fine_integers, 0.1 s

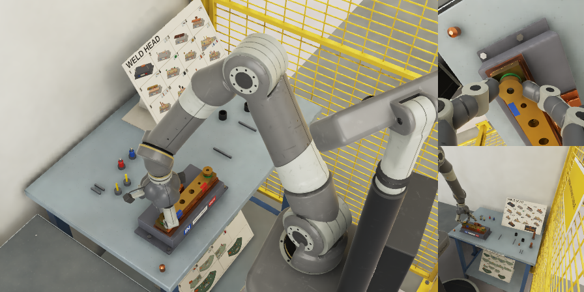R 471 -9 106, 1 0 -100, 79 -62 1, 23, tips 0 -25 175, 30 95 176, 0 21 178, -30 98 175. Camera -69 748 1446, 29 -59 -75, -89 -45 0
47060,-914,10642,28221,13733,125,2318,0,-2507,17526,3034,9486,17628,0,2141,17802,-3034,9792,17540

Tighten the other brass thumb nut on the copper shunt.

47033,-858,10732,28214,13812,87,2640,0,-2802,17522,3034,9563,17628,0,2347,17797,-3034,9755,17558
